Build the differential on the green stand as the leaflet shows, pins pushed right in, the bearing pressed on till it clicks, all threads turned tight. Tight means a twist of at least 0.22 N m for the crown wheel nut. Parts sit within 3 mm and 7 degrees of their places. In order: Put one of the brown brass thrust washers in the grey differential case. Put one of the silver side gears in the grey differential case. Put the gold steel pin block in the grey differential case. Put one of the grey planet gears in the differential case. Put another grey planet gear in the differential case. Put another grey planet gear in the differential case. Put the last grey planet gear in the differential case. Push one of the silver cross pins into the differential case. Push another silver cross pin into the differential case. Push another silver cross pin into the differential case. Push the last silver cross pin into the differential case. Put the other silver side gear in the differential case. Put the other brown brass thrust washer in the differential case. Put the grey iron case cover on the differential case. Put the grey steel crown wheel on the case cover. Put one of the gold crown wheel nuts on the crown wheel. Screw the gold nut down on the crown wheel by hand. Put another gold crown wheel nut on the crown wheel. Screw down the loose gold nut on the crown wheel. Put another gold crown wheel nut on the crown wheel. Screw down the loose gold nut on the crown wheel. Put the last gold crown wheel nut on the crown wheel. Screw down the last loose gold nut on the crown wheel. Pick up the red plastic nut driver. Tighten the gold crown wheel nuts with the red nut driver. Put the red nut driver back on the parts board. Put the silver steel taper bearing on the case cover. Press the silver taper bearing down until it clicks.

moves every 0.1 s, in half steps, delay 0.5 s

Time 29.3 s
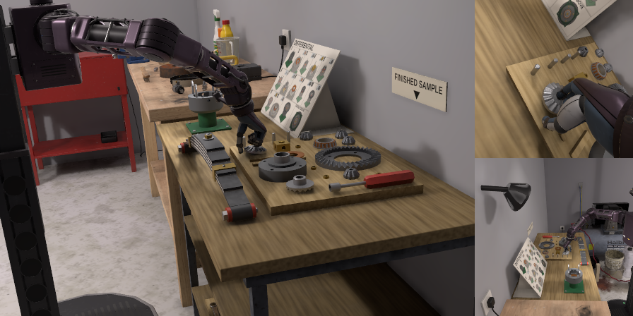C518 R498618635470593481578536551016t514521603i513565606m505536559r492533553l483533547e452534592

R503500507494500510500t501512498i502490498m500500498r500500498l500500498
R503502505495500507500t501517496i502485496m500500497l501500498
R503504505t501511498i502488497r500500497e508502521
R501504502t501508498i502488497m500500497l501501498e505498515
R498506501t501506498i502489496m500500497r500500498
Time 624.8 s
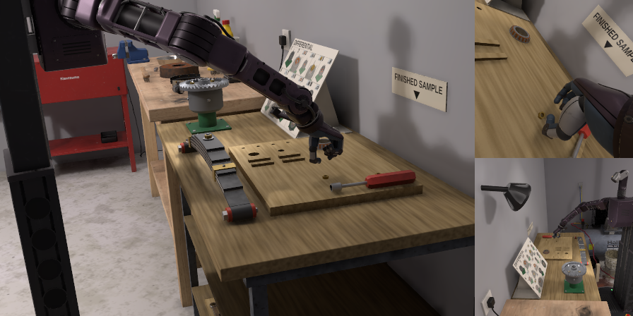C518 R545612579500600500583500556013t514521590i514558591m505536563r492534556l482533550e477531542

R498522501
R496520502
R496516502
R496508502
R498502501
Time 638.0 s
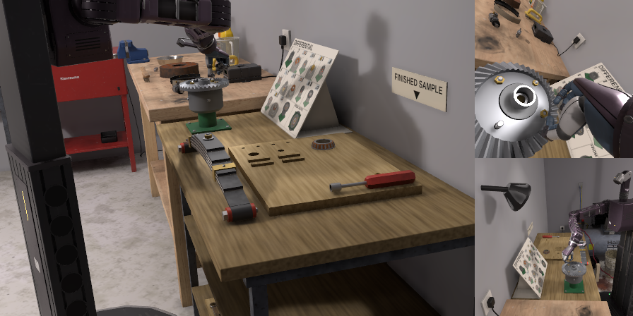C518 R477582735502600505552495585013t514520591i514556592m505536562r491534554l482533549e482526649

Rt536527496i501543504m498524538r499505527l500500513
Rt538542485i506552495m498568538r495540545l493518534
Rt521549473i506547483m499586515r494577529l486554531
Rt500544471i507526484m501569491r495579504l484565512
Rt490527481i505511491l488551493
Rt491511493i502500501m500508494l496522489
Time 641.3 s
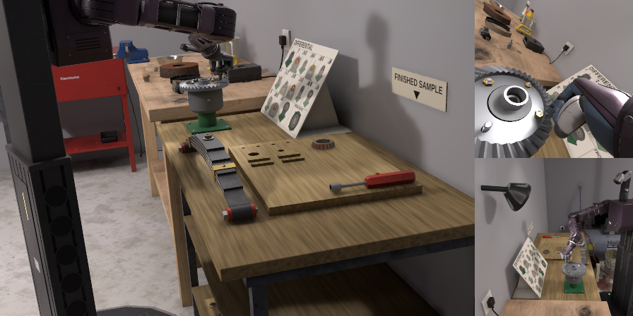C518 R479583734502597523553479582000t518537568i514540605m505537563r492534556l481532551e485532641

R486506518
R491500522
R496498524
R509498523
R517498516
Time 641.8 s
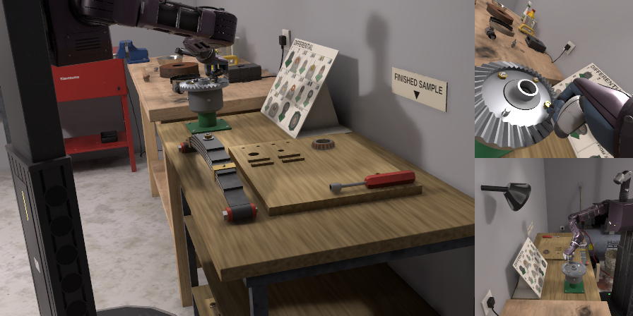C518 R475587732502597523553479582000t518537568i515540604m505537563r492534556l481532551e485535640

R525498506i499506502
R526498494i499506502
R523490489i499506502
R511482486i499505501
R491482476i499503501
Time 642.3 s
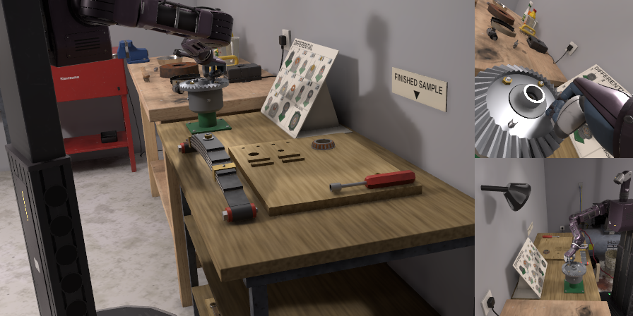C518 R474587737502597523553480582000t518537568i515536603m505537563r492534556l481532551e483535644

R478490468i500501500
R478508477i500499500
R486520494i500497499e497510499
R486518509500500500500e493506512
R484518519i500498499
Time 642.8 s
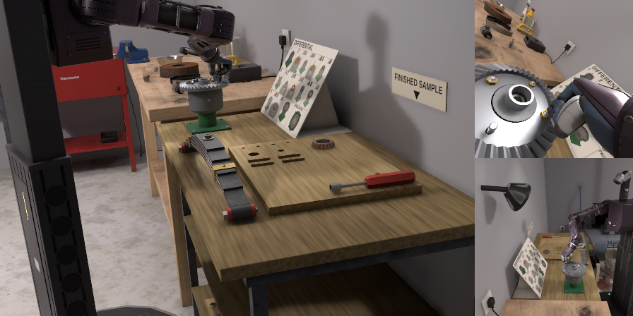C518 R479585736502597523553479582000t518537567i514542605m505537563r492534556l481532551e484533642

R488518526i500498499
R495518527i500498499
R507506523i500501501
R518498514
R523498502i499504502
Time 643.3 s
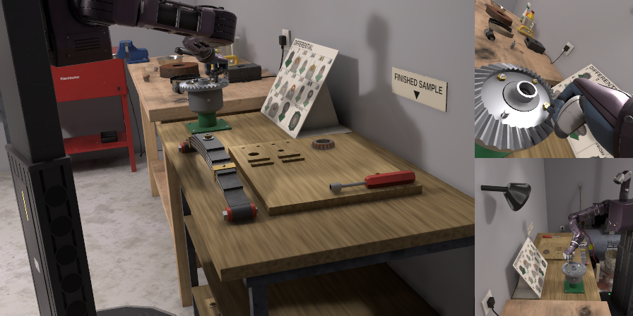C518 R475585732503597524553478582000t518537567i514541605m505537563r492534556l481532551e485534641

R528496493
R526488490i499505502
R522480485i499505502
R498482472i500502500
R479490466i500501500
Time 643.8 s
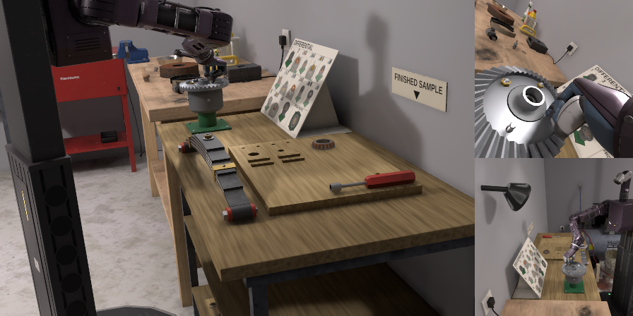C518 R475587737502597523553479582000t518537568i516534602m505537563r492534556l481532551e483535644

R476506478i500501500
R485520496
R487518511i500502501e492506515
R486506518i500501501
R491500522
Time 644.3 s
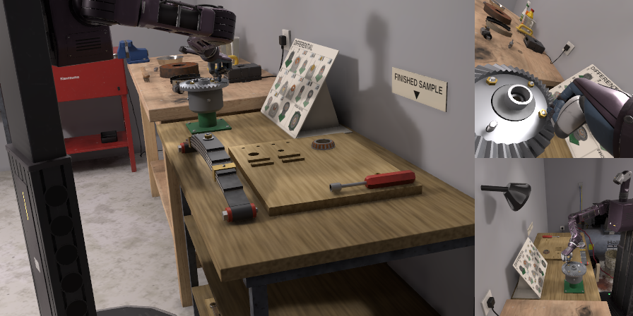C518 R478584733502597523553479582000t518537567i515541605m505537563r492534556l481532551e485533639

R496498524i499503501
R506498522i499504501
R517498516i499504502
R524500504i499505502
R527498491i498507503
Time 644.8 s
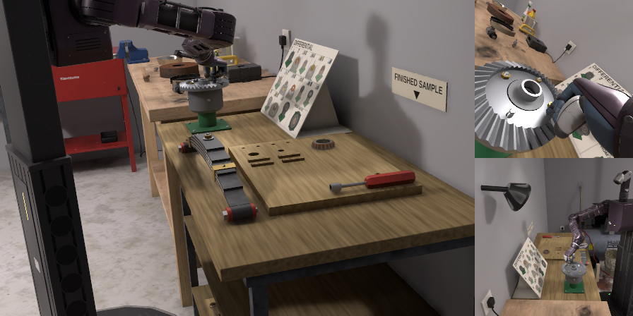C518 R474587733502597523553479582000t518537567i515536603m505537563r492534556l481532551e484535642

R523490487i499506502
R511482486i499503501
R491482477
R478492468i500501500
R478508477i500498500e505504487
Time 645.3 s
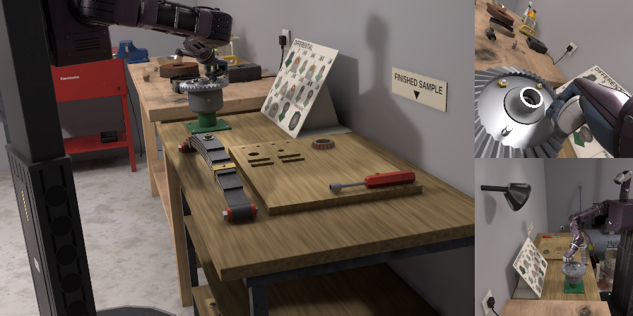C518 R476587737502597523553479582000t518537567i515539604m505537563r492534556l481532551e483535643

R484520494
R487516511
R486508518i500499500
R491500522
R496498524i500502501
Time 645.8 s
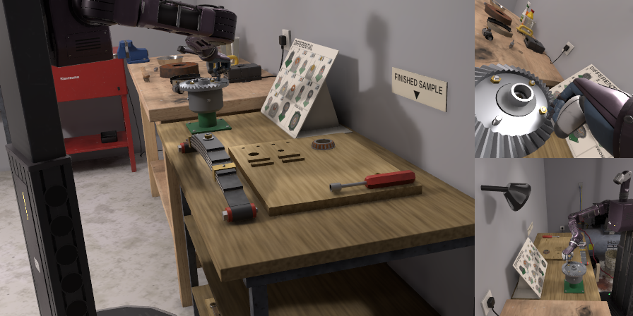C518 R477584732503597523553479582000t518537567i514543606m505537563r492534556l481532551e485534639

R507498523i499504502
R517498516i499505502
R524498504
R527498491i499508503
R523490489i499507502
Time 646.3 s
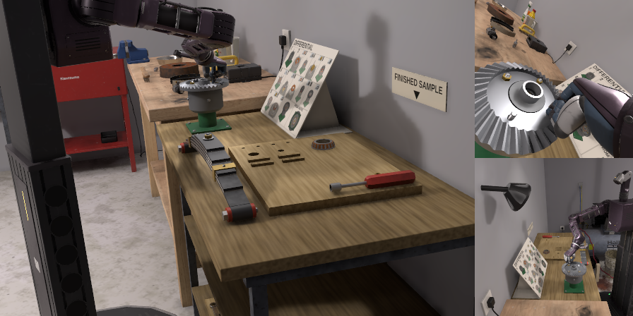C518 R474587734502597523553479582000t518537567i515536603m505537563r492534556l481532551e483535643

R511482486
R491482477i500499500
R478490468e512494479
R480496476i499500500
Ri500499500
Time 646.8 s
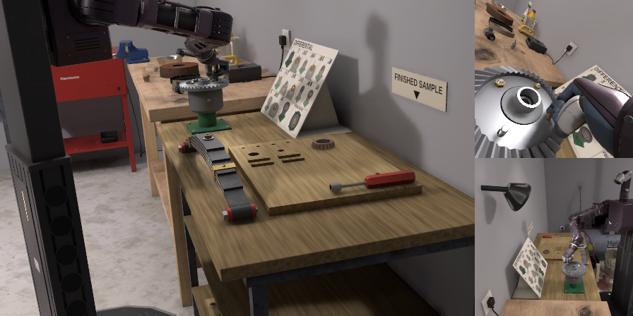C518 R478587737502597523553479582000t518537567i514543605m505537563r492534556l481532551e484534643

hold
hold
R495510503
R491520504
R487518511
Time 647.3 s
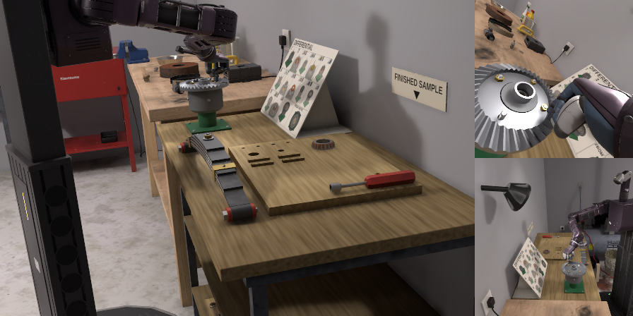C518 R476584731503597523553479582000t518537567i514541605m505537563r492534556l481532551e486533639

R485508516
R489500523
R495498527
R509498523
R518500514i499505502
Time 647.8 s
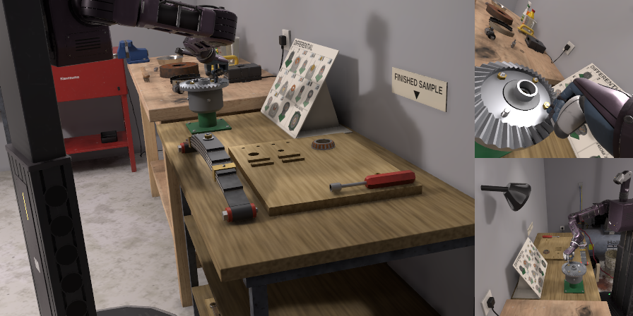C518 R476586731502597523553479582000t518537567i514540605m505537563r492534556l481532551e485534639

R525500501i499506502
R525498492i499507502
R523490489i499506502
R509482487i499504501
R491482476e513486485
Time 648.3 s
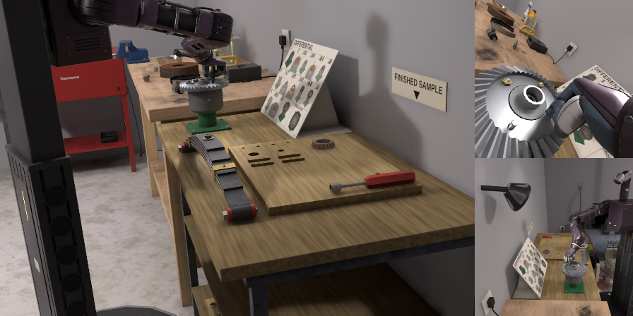C518 R474587737502597523553479582000t518537567i515536603m505537563r492534556l481532551e483535644

R478492468i500501500
R478508477i500499500
R486518494i500499500
R486516509
R484508519i500499500
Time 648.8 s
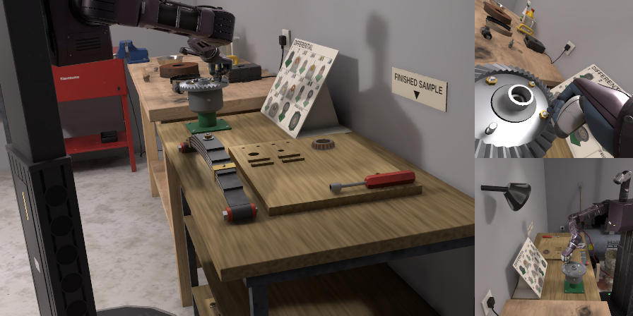C518 R479585735502597523553479582000t518537567i514542605m505537563r492534556l481532551e485533641

R489500523
R497500526i500503501
R509498523
R518498514i499505502
R523500502
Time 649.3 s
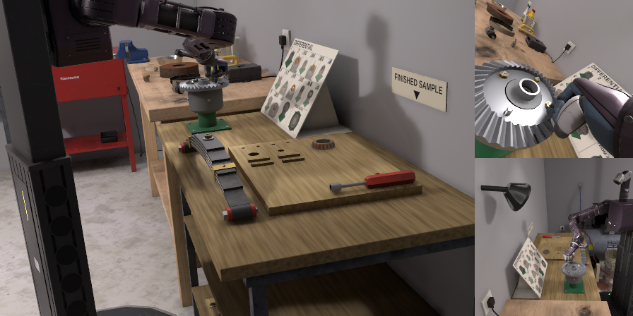C518 R475587732502597523553479582000t518537567i515539604m505537563r492534556l481532551e484535641

R525498492i499505502
R522490490i499505501
R509482487
R490484478i499500500e512486483
R478492468i500501500
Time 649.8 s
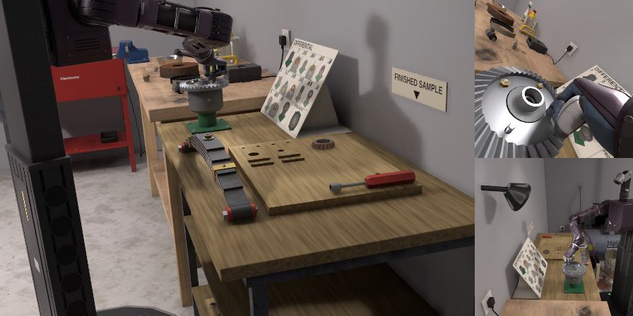C518 R475587737502597523553479582000t518537567i515537604m505537563r492534556l481532551e483535644

R478506477i500501500
R486518494i500499500
R486518509i500498500
R484508519i500499500
R489500523
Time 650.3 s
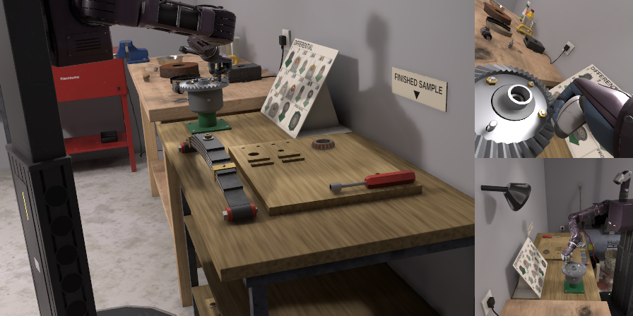C518 R478584733502597523553479582000t518537567i514541605m505537563r492534556l481532551e485533640

R496498524
R508500521
R519500516
R525500506i499505502
R526498494i499506502
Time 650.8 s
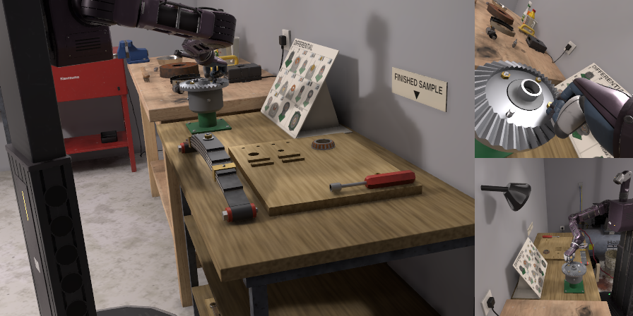C518 R474587733502597523553479582000t518537567i515537604m505537563r492534556l481532551e484535641

R523490487i499506502
R509482487
R490482478i500501500e511488486
R478490468i500499500e512494479
R478506477e506504484
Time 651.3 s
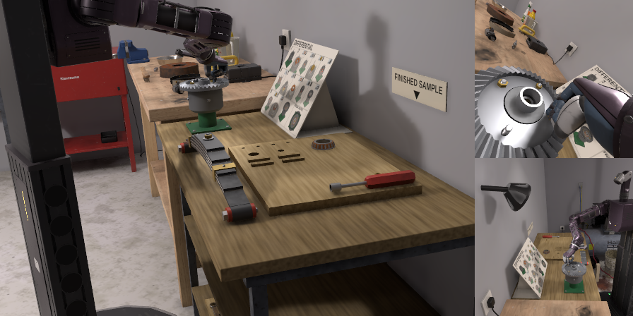C518 R476587737502597523553479582000t518537568i515540604m505537563r492534556l481532551e483535643

R486520494i500498500
R486518509
R486508518
R489500523
R496498524i500502501
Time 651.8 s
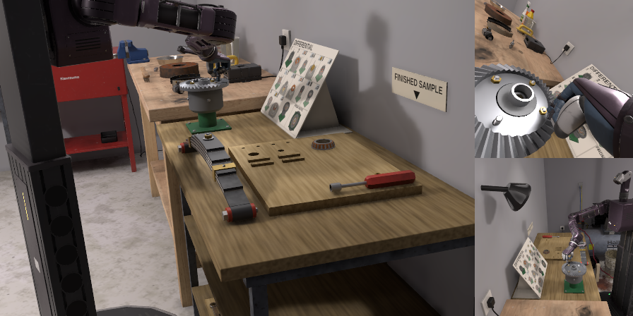C518 R476584732503597523553479582000t518537567i514542605m505537563r492534556l481532551e486533639

R508500521i499504501
R519500516i499506502
R524500504i499506502
R528498493i499507502
R523490489i499504501
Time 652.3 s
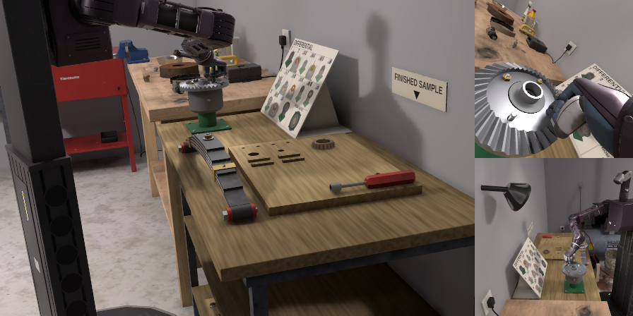C518 R474587734502597523553479582000t518537568i515537603m505537563r492534556l481532551e484535642

R513482489i499503501
R505478491
R503484492i500502501
R503490496i500499500
Re503490501
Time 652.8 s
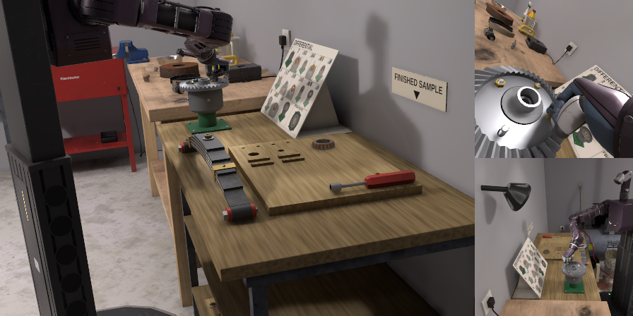C518 R478587737502597523553479582000t518537568i514541605m505537563r492534556l481532551e484534643

R498498501
hold
hold
hold
R497500499
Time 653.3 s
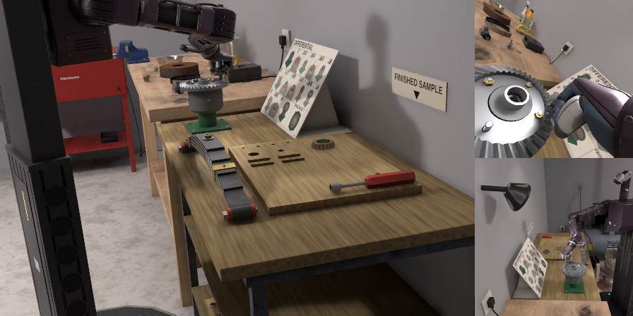C518 R480583735502597523553479582000t518537567i514542605m505537563r492534556l481532551e485532641

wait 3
R489500492
R481502484
R478504482
R481506484
R486512494
R487520502
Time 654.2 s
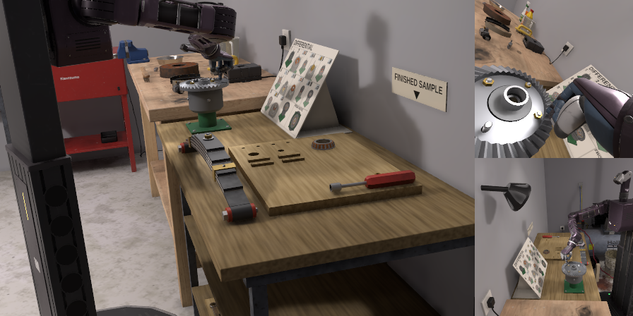C518 R480583735502597523553479582000t518537567i515540604m505537563r492534556l481532551e485532641

R487516511
R485506516
R490500520
R496500524i500502501
R509500523
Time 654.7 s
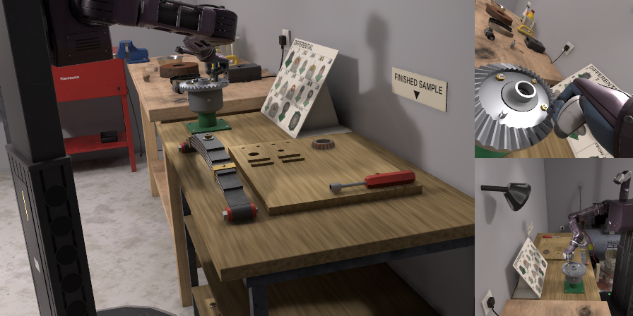C518 R476585731502597523553479582000t518537567i515540604m505537563r492534556l481532551e486534639

R519500516
R524500504i499505502e504488500
R525498492
R523492489i498507502
R513484485
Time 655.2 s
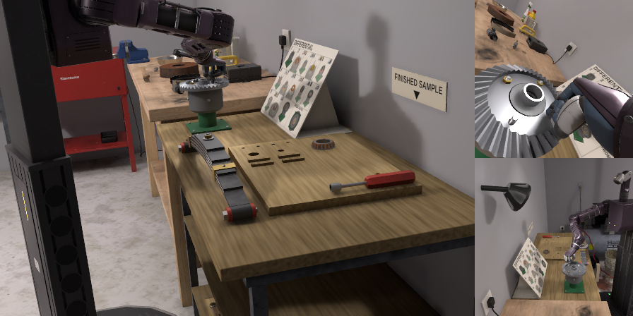C518 R474587736502597523553479582000t518537568i515536603m505537563r492534556l481532551e483535644

R491482477
R478490468i500501500
R478508477
R486520494
R486516509i500501500
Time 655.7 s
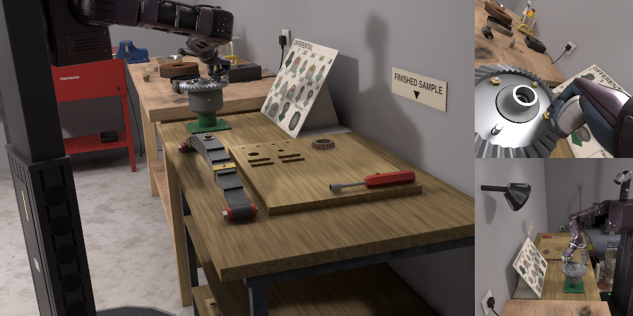C518 R479586736502597523553479582000t518537567i514541605m505537563r492534556l481532551e484533642

R486506518i500501500
R489500523i500501500
R496500524i499503501
R508500521i499506502
R518500514
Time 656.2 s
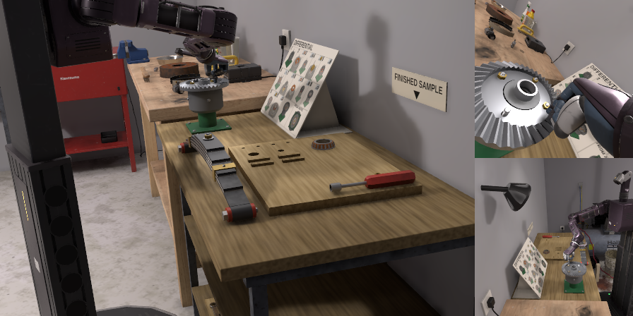C518 R475587731502597523553479582000t518537567i515539604m505537563r492534556l481532551e485535640

R524500504
R525498492i499506502e508486494
R523490487i499504501e511482490
R509482487i499502501
R490482478i499500500
